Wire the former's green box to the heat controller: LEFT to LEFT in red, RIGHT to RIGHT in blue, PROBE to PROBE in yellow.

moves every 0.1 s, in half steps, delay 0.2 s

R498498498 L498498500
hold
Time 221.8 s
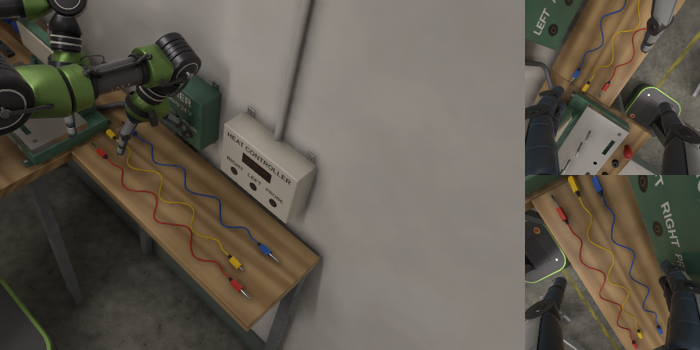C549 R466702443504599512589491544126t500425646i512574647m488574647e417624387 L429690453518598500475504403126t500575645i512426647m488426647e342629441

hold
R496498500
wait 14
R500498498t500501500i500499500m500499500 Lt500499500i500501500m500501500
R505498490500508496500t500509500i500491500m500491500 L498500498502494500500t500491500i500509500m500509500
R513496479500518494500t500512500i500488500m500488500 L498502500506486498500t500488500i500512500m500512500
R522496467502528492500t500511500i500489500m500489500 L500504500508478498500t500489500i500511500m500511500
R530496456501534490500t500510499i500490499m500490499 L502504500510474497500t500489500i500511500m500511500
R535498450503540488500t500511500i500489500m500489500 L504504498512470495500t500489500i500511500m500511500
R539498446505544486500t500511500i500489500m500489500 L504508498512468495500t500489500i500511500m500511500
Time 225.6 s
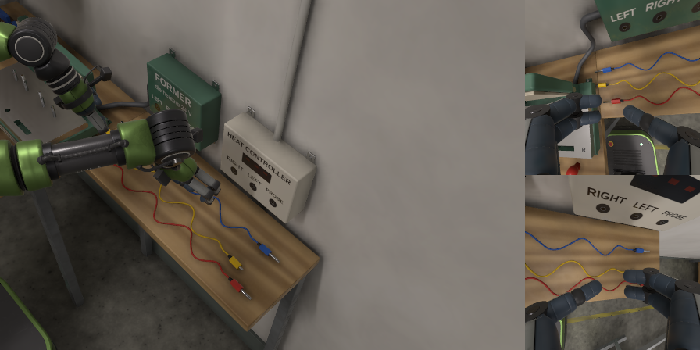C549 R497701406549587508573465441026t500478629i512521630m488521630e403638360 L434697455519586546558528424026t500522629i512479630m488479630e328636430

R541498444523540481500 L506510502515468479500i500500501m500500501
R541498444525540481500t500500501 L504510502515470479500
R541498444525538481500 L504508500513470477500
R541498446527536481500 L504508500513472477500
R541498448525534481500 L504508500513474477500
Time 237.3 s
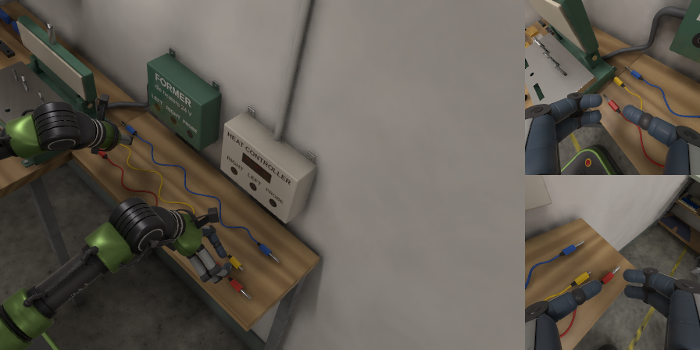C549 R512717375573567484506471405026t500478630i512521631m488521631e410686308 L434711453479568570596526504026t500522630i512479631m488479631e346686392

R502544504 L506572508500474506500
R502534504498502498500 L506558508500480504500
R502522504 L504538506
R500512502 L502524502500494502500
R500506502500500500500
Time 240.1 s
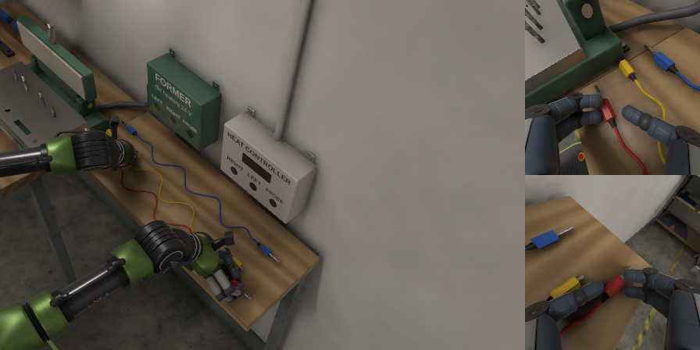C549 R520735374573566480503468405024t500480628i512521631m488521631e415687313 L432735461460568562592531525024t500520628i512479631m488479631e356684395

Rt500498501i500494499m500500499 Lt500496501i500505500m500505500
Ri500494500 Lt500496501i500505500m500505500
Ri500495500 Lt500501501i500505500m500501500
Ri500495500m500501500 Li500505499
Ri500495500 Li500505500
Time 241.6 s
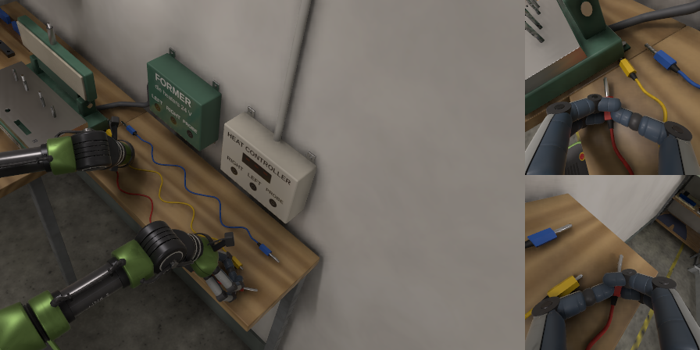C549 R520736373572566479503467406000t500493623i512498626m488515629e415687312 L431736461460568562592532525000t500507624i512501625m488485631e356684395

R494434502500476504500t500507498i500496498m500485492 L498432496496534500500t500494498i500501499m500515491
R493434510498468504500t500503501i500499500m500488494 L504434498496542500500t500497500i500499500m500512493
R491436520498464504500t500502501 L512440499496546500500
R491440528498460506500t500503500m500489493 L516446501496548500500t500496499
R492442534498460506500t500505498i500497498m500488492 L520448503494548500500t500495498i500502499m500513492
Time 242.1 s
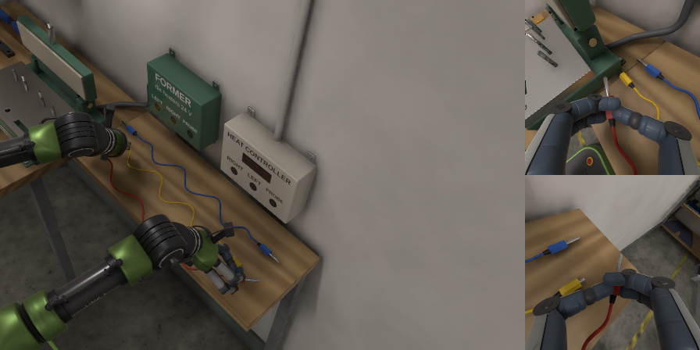C549 R520725374573567488514467407000t500492626i512498627m488514631e413687311 L431723461470569566594532509000t500508627i512501627m488487632e350686394

R490444537498458506500t500506498i500496498m500487492 L520448503494550500500
R488448539498458506500 L522450503494550500500
R486452543498458506500t500505498i500497498 L522452501494550500500
R482460547498458508500 L526460501496548500500
R479468553498460508500 L530470496496548500500
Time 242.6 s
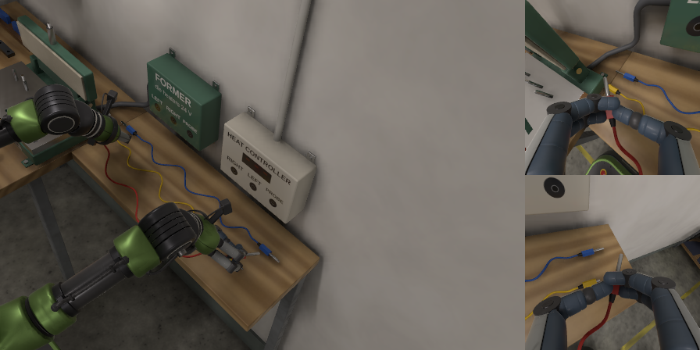C549 R518715380571570506539467414000t500492627i512498628m488514632e416687314 L436714461492571570592532478000t500508627i512500627m488487632e346686393

R475476559498460506500 L534480496494548500500
R473482563498460506500 L536486494494550500500
R471488564498460506500 L536488494494550500500
R473490563498460506500 L534490494494548500500
R479492557498464506500 L532492498494544500500t500496499m500514491
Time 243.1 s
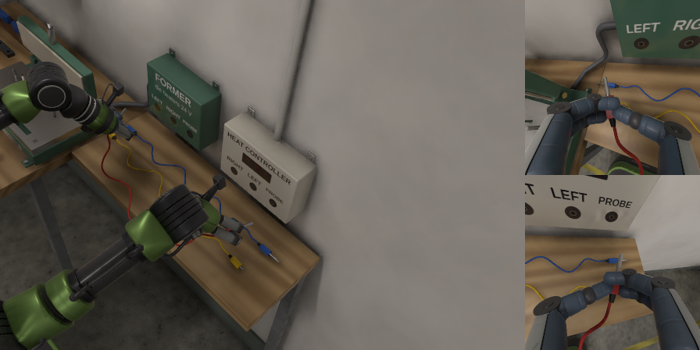C549 R513707393563573526566468432000t500492627i512498629m488514632e423686318 L443707461518574565577531444000t500508627i512500627m488487632e347686395

R488494549498468506500 L528496505496540500500
R498498536500474504500 L524498509496532500500
R505500524500480504500 L519500513498524500500
R509500514500488502500 L510500509498516500500
R506500506500492502500 L504500508498510500500
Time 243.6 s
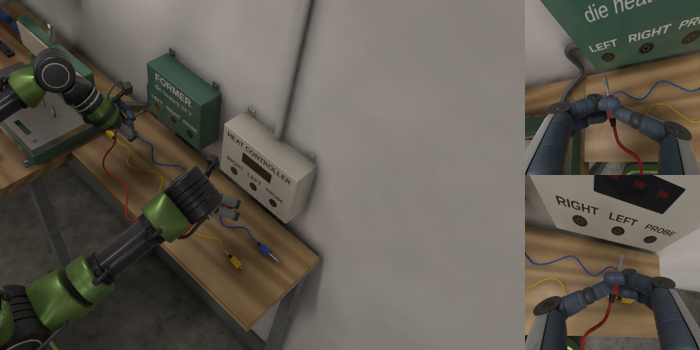C549 R510706404552576539582470450000t500492627i512498629m488514632e430685324 L450706461536576554556529422000t500509628i512500627m488487632e351685399

hold
R500500500t500505499m500486491 L500500502
hold
hold
R498498500
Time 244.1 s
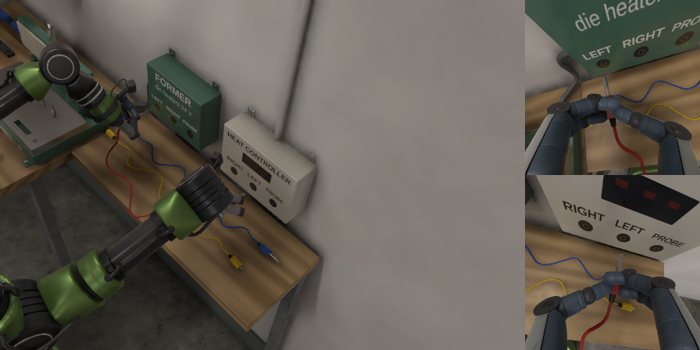C549 R511707406548577543585472455000t500492627i512498629m488514632e433684326 L452706462540577550550528418000t500509628i512500627m488487632e353684401

hold
L498498498
Lt500496499m500514490
hold
hold
R500498498
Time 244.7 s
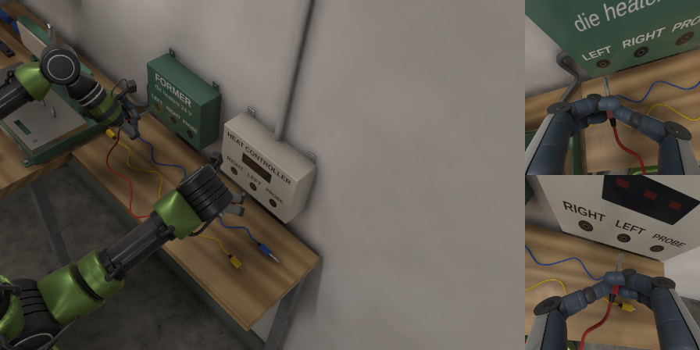C549 R511707407548577543585472455000t500492628i512498629m488514632e433684326 L452706462540577550550528418000t500509628i512500627m488487632e354684401

hold
hold
R498500498
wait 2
R502498504500498500500 L502498504498502502500
R509498510 L509498510498502504500
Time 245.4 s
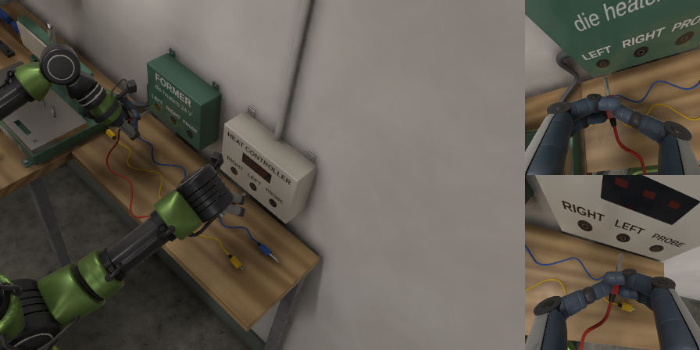C549 R511707406548577543585472455000t500492628i512498629m488514632e433684326 L452706462540577550550528418000t500509628i512500628m488487632e353684401

R513496515498496500500t500504499m500486490 L513496513496502504500
R515498517498496502500 L515498515496502504500t500496500m500515489
R513498515 L513498513496502504500
R511498511500498500500 L511498511
R509498510 L509498510
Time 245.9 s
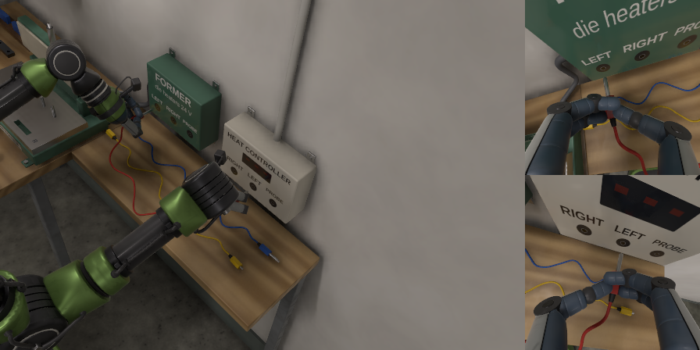C549 R513707409547577543586471457000t500491628i512498629m488514632e435684328 L454706464538578549548528417000t500509628i512500628m488487632e357683404

R509496510 L507498510
R507498510 L509498510
R509498510 L509498510
R511500511 L511498511
R513498513 L511498513t500494497
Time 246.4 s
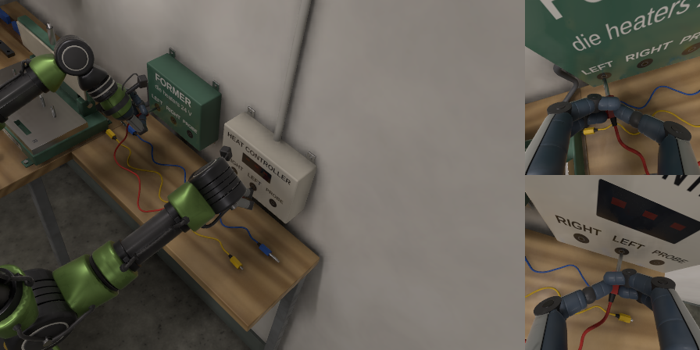C549 R515707411547577543586472458000t500491628i512498629m488514632e438683330 L456706466538579548548527416000t500510630i512500627m488487631e360682406

R513498515502500498500 L513498515502500498500
R513500515504500498500 L515500515
R513498515508500494500t500506498i500495497m500485489 L515500513506500494500t500493497m500515489
R515498517510498491500t500508497i500494496m500483489 L515500515510500491500t500491496i500503498m500516488
R515500517509498490500t500510495i500493495m500482487 L515500513511500489500t500489494i500505497m500518487
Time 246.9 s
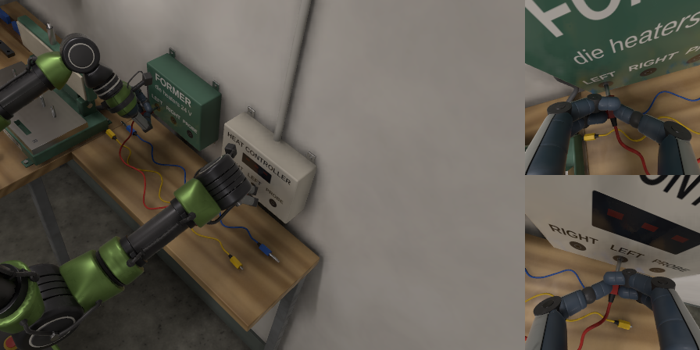C549 R518707413547577544586471458000t500491628i512498629m488513631e440682331 L459706469538579548548528417000t500510629i512501627m488487631e362681408

R513500515511500489500t500512493i500492494m500481486 L515498513511500489500t500487492i500506495m500519485
R513498517511500489500t500514492i500491493m500479485 L515498515511500489500t500486491i500507495m500521485
R515498519511500489500t500515491i500490492m500478484 L517498517511500489500t500484490i500508494m500522483
R515498519509498490500 L517498519511500489500t500485491
R515500519510498491500t500514492m500478483 L517498517509500490500t500486492
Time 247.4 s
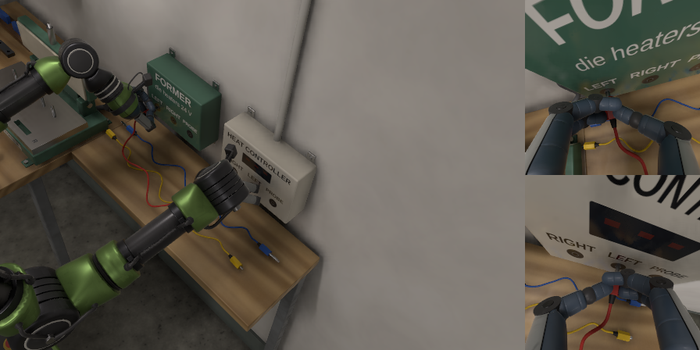C549 R519707415551571548584469456000t500492627i512496628m488514631e439682331 L461706470542574553550530419000t500509628i512502626m488487631e361681407

R513498517508498492500 L515496513
R511498515 L513496511506502494500
R509498512 L510496509
R504498508 L508496508t500483486m500519489
hold
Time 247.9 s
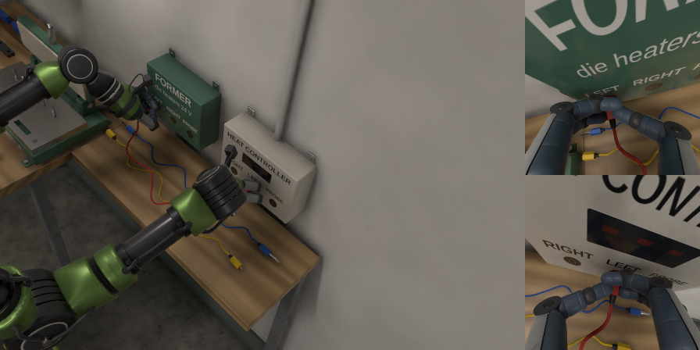C549 R521707417555566552583467454000t500492626i512495627m488514631e438683330 L462706472546569557551532420000t500508627i512503626m488487631e360682406

hold
L506494508
hold
hold
R502498504 L504496504
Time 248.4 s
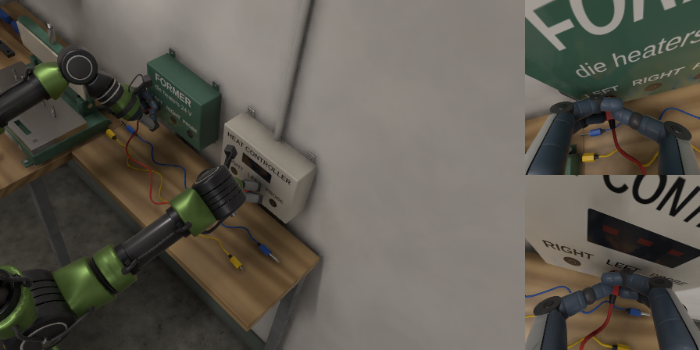C549 R521707417555565552583467454000t500492626i512495627m488514631e438683330 L462706472546568557551532420000t500508626i512503626m488486631e359682406

R500500500 L500498500t500484488
R498500498
R496500496t500513494 L498498498
hold
R498500498502500500500
R498500498t500513493m500477482 Lm500521488
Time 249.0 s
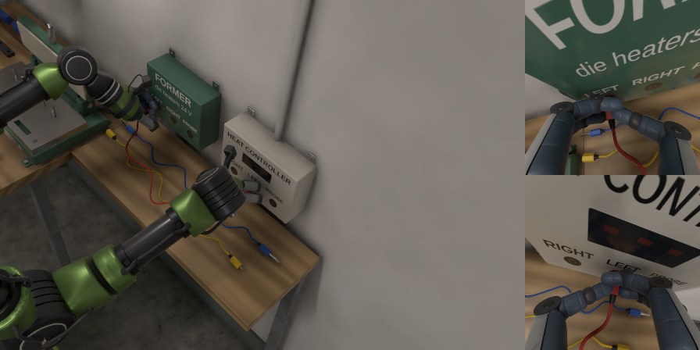C549 R521707417555565553583467454000t500492627i512495627m488514631e437683329 L462706472546568557551532420000t500508626i512503626m488486631e359682406

Lt500486490i500505496m500520488
Lt500489493i500502498m500517490
Lt500492496i500499500m500514492
Lt500495498i500498501m500512494
Rt500510495i500493495m500482488 Lt500496498m500510495
Rt500503498i500498498m500493496 Lt500498499i500501500m500504499
Rt500499500i500501500m500501500 Lt500500499i500501499m500499500
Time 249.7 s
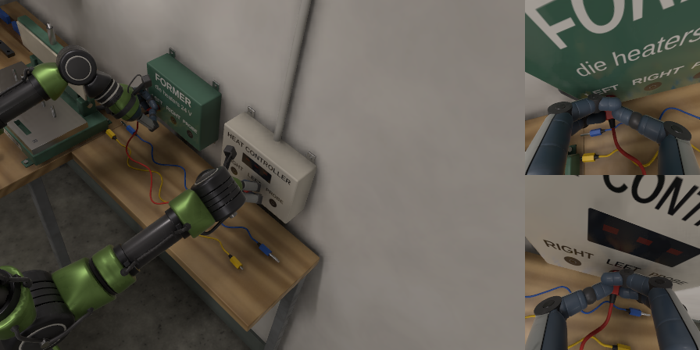C549 R521706417555565553582467454000t500492627i512495627m488514631e437683329 L462706472547567557551532420000t500508627i512501627m488486632e358682405

Rt500498500i500502500m500502500 Lt500502499i500499499m500498499
Rt500497500i500503499m500503500 Lt500503499i500498499m500497499
Rt500496500i500504499m500504500 Lt500504500i500496500m500496500
Rt500486501i500516500m500512499 Lt500511502i500482503m500489500
Rt500484502i500515502m500509499 Li500481504m500493499
Rt500486502i500517503m500504499 Lt500508502i500484504m500497499
Rt500497501i500517503m500497500 Li500489503m500502500
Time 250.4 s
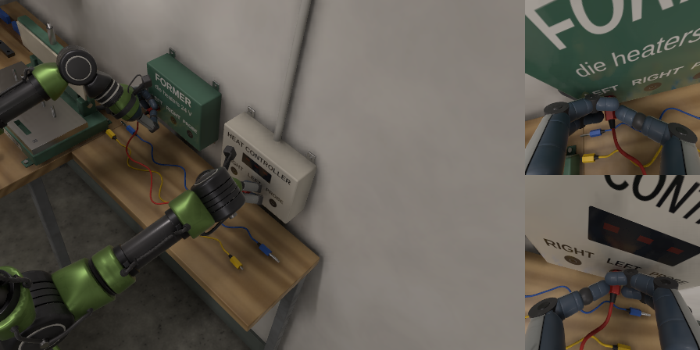C549 R521707417555565553583467454003t500488627i512500627m488518631e437683329 L462706472547567557551532420004t500512627i512499626m488482631e358682405

R496496498t500502501i500510502 L498496498500498500500t500502501i500492502
R490488493500504500500i500504501 L490488491500494500500i500493502m500502500
R481476483500510500500 L481478483500488500500i500494502
R473466471500520500500t500501500 L471468471500480500500i500497501
R468464462500526500500 L462464464500474498500i500501500
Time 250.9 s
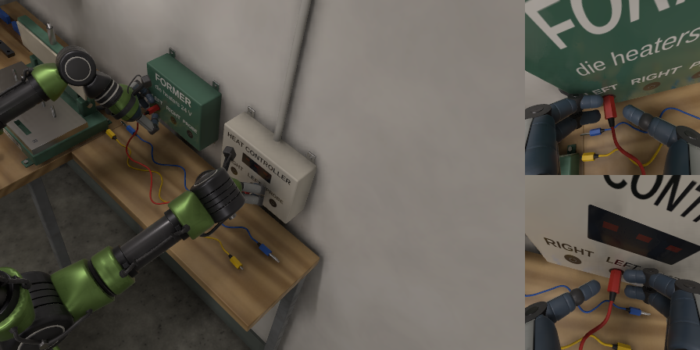C549 R521706416555565553582467454028t500477629i512522630m488522631e436683328 L462706472546567558552532421026t500522629i512479630m488479631e358683405

R472472453500532500500 L458470466500466498500i500503499
R477482451500536500500 L455482474500460500500
R487494451500540500500 L455496482500456500500
R493502450500544500500 L455506488502454500500i500501500
R497508450500544500500 L458510492502454500500
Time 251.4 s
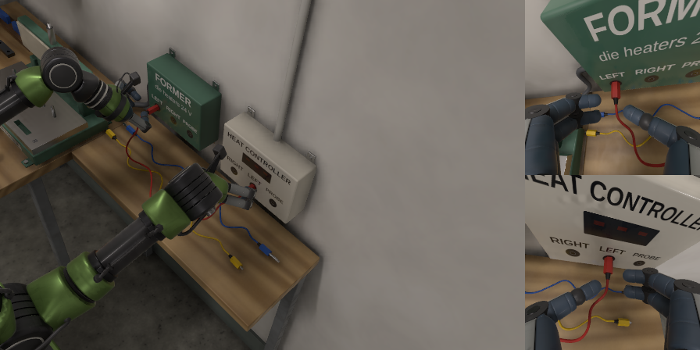C549 R516701409564565542573468440026t500478629i512521631m488521631e429685323 L455700466535567566566532432026t500522629i512478631m488479631e353684400

R499512450500546500500 L456512492502454500500
R504514452500546500500 L456510492502454500500
R508522456500546500500 L458514496502452500500
R514532469500544500500 L468526504502452500500
R523548483498542500500 L483544517500454500500
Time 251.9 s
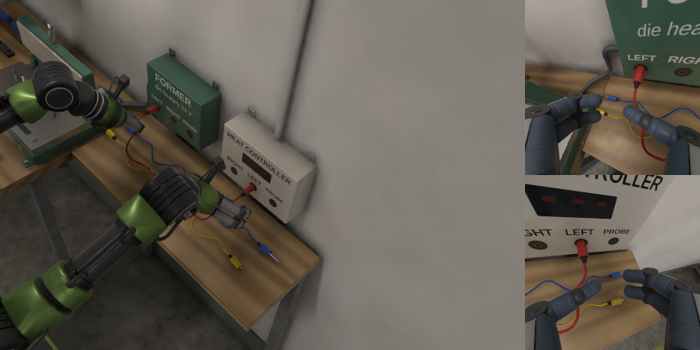C549 R516703398573565520551468420026t500478629i512521631m488521631e422686319 L445702465512567574584532457026t500522629i512479631m488479631e349685396

R536566502498540500500 L506568534500456500500
R545580520500538500500 L522584547500458500500
R546586530500534500500 L531592549502462500500
R538584530500530500500 L530586541502466500500
R525570523500526500500 L521572527502472498500
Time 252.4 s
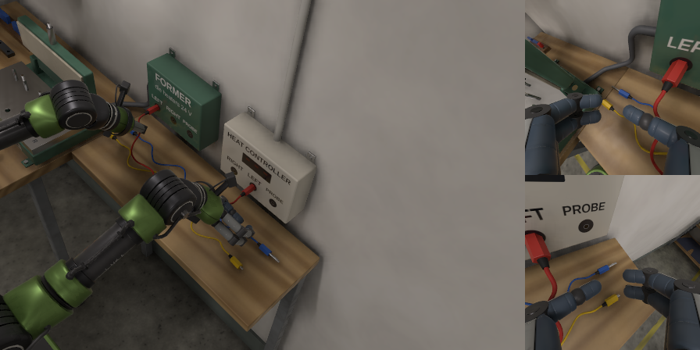C549 R522713395575566497525467409026t500478629i512521631m488521631e423686321 L442712469487566574594532487026t500522629i512479631m488479631e355684397

R515552515500520498500 L515552515500478498500
R506532508500514498500 L506532508500484498500
R500520502500508500500 L502518502
R500508500 L500508500
R498504500500502500500 L498504500500498500500
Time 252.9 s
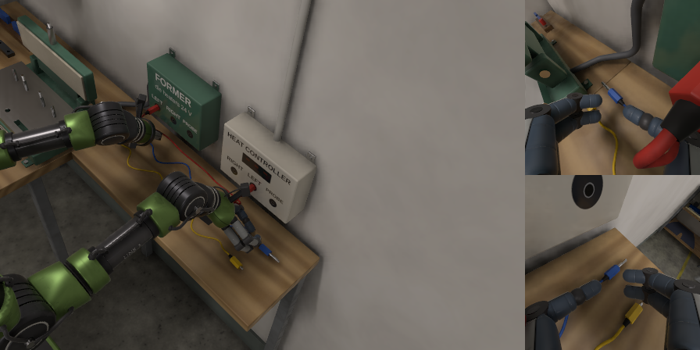C549 R527727399574565483508467406026t500478629i512521631m488521631e429685328 L447726475473566570594532506026t500522629i512479631m488479631e365681401

R500500500500502500500
R498500500 L498500500
hold
hold
hold
